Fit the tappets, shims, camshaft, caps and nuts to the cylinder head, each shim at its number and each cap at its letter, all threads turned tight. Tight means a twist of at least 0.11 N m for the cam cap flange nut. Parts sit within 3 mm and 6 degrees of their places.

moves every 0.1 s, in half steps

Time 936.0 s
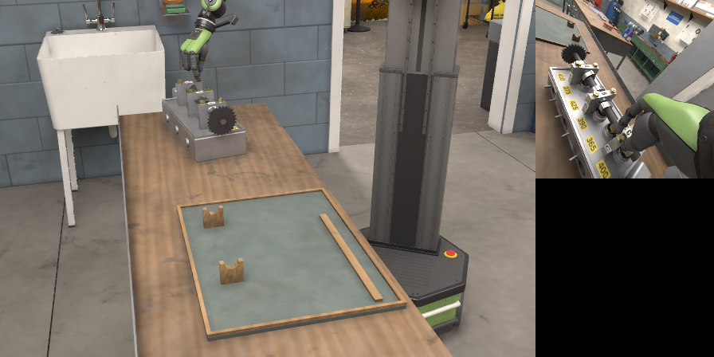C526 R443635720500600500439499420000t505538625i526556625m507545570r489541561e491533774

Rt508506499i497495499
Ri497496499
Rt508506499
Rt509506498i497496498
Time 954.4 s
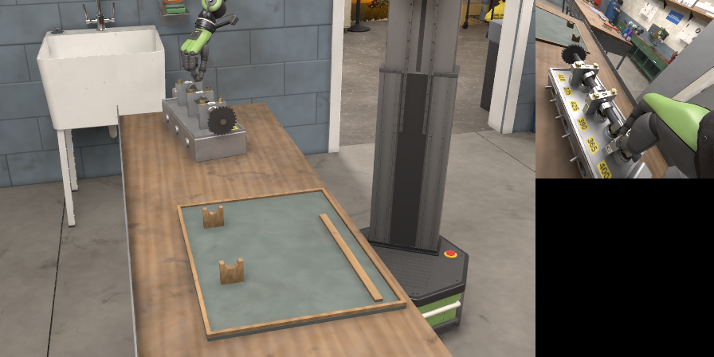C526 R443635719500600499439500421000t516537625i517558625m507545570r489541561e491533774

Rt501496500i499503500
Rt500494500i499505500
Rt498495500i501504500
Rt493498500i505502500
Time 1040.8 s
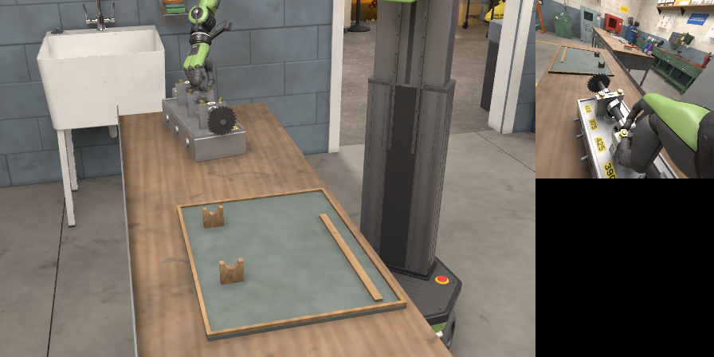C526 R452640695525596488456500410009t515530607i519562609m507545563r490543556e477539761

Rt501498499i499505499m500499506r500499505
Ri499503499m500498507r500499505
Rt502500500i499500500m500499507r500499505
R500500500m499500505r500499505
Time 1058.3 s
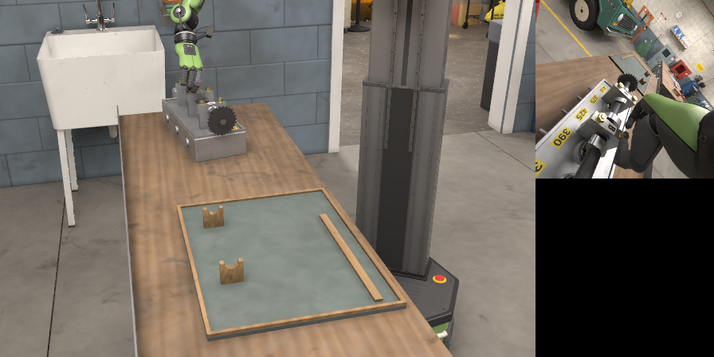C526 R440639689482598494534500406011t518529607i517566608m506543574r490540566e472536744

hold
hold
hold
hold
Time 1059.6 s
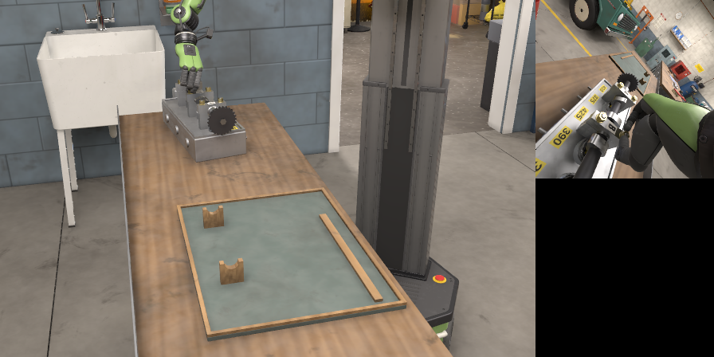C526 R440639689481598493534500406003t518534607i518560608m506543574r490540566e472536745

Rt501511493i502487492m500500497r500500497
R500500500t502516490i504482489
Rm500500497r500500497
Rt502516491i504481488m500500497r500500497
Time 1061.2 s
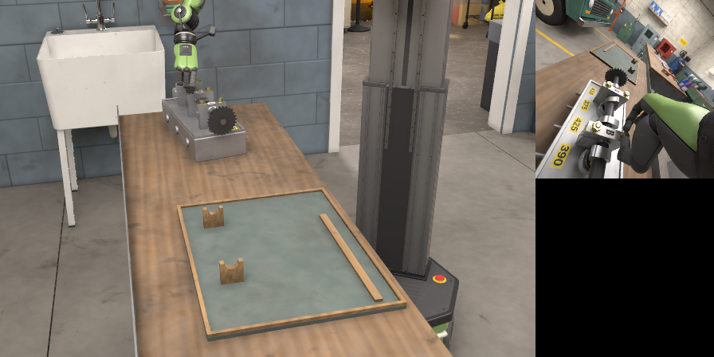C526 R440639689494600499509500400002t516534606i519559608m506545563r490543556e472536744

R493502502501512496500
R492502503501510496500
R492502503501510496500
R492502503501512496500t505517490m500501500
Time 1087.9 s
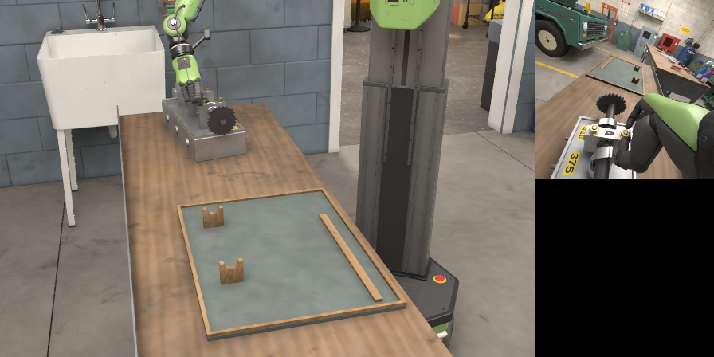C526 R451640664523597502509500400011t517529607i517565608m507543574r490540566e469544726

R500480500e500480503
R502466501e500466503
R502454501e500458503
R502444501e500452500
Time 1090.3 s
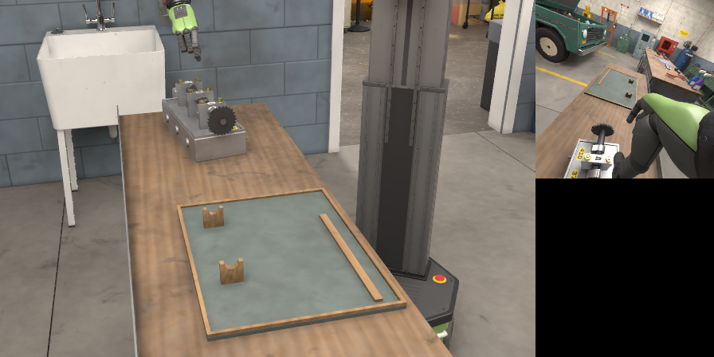C526 R451606664523597502509500400037t515512614i515584616m507543574r490540566e469510726

Rt500498501
hold
hold
hold
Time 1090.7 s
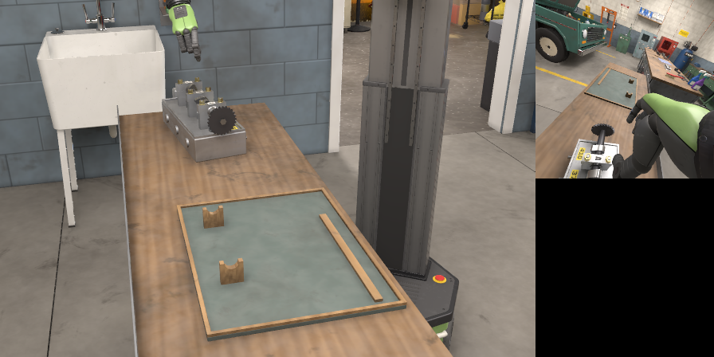C526 R451606664523597502509500400040t515509616i515584616m507543574r490540566e469510726

hold
hold
hold
hold
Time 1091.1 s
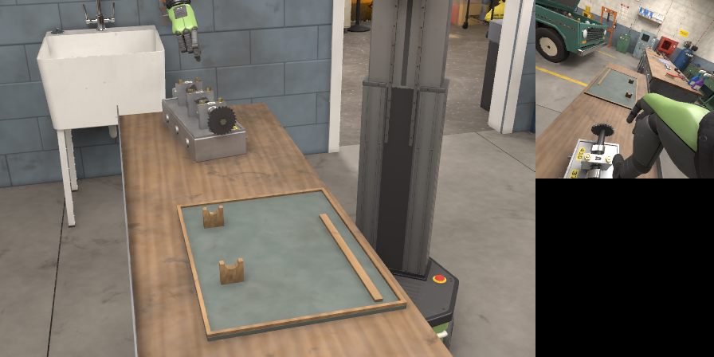C526 R451606664523597502509500400040t515509616i515584616m507543574r490540566e469510726

done
